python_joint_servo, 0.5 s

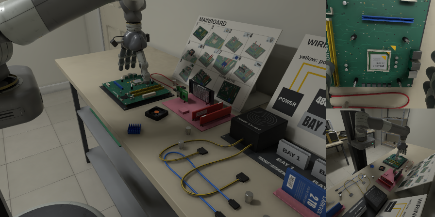R joints 36 66 80 108 -92 85 -50, 552 177 69, -1 5 -100, -3 100 5, 152, tips 0 -90 176, 30 91 178, 0 89 178, -30 91 178. Torso joints 701. Camera 143 -760 434, 44 76 -47, 86 -51 -2
arm.servo_j([0.621, 1.147, 1.400, 1.883, -1.606, 1.481, -0.867])
arm.gripper.move(0.152)
arm.move_thumb(0.000, -0.090, 0.176)
arm.move_index(0.030, 0.091, 0.178)
arm.move_middle(0.000, 0.089, 0.178)
arm.move_ring(-0.030, 0.091, 0.178)
torso.move(0.701)

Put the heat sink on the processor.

arm.servo_j([0.757, 1.086, 1.474, 1.921, -1.557, 1.534, -0.903])
arm.gripper.move(0.122)
arm.move_thumb(0.000, -0.075, 0.176)
arm.move_index(0.030, 0.069, 0.178)
arm.move_middle(0.000, 0.067, 0.177)
arm.move_ring(-0.030, 0.070, 0.178)
torso.move(0.702)
